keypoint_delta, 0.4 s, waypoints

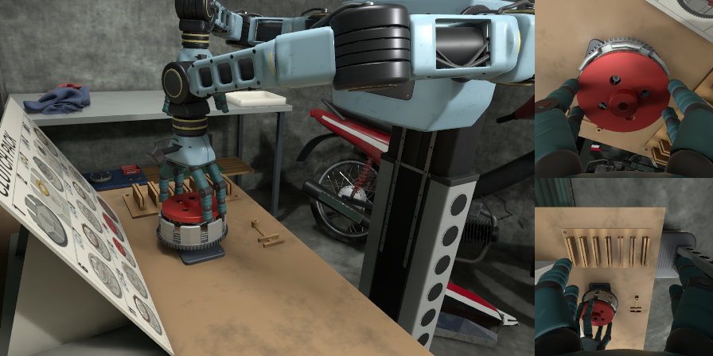R -158 181 881, 0 100 -1, 87 0 50, 112, tips 19 -66 131, 19 66 131, -19 66 131, -19 -66 131. L -125 309 637, 0 100 0, -82 0 58, 98, tips 19 57 133, 19 -58 133, -19 -58 133, -19 56 132. Base. Camera 391, 2 37 93, 100 -6 0

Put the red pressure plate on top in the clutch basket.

R500500500t500500500i500500500m500500500r500500500 L501507500512499491487499509t499478503i501535501m501536501r501465501 B500500500
